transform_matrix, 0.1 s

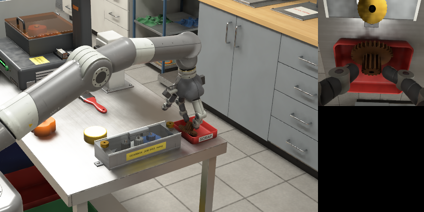R 847 83 63, 14 -1 -99, 8 100 0, 34, tips 0 -30 175, 30 120 161, 0 27 178, -30 122 160. Camera -233 -1142 919, 55 71 -44, 80 -60 2
matrix: -0.987 0.080 0.136 0.847 0.079 0.997 -0.014 0.083 -0.137 -0.003 -0.991 0.063; gripper: 0.034; thumb: 0.000 -0.030 0.175; index: 0.030 0.120 0.161; middle: 0.000 0.027 0.178; ring: -0.030 0.122 0.160

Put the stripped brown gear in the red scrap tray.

matrix: -0.987 0.080 0.138 0.847 0.078 0.997 -0.013 0.083 -0.139 -0.002 -0.990 0.056; gripper: 0.036; thumb: 0.000 -0.031 0.175; index: 0.030 0.122 0.159; middle: 0.000 0.028 0.178; ring: -0.030 0.126 0.156
